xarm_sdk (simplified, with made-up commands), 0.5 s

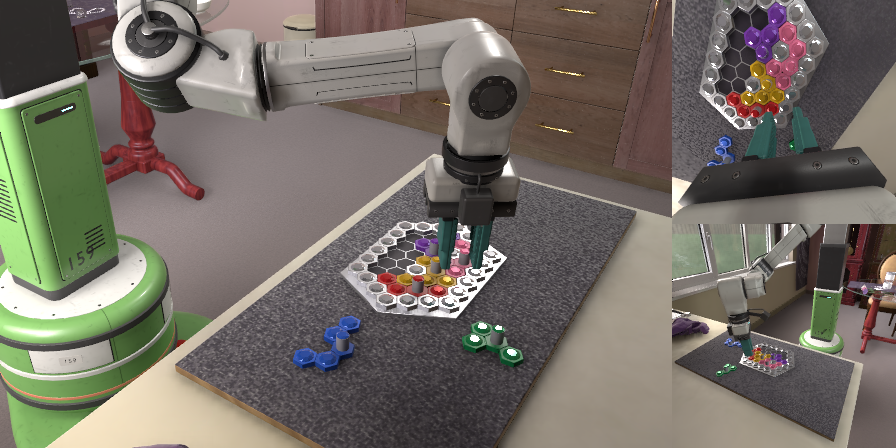R 835 -77 79, -6 11 -99, 84 55 1, 26. Base. Camera 1069 -721 524, -46 72 -52, 84 54 0
arm.set_servo_cartesian([835.3, -77.0, 79.4, 179.6, -7.0, 123.1])
arm.set_gripper_position(234)
base.move(0.0, 0.0, 0.0)

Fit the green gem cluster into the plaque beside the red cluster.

arm.set_servo_cartesian([889.4, -116.7, 73.4, 179.9, 14.0, 128.0])
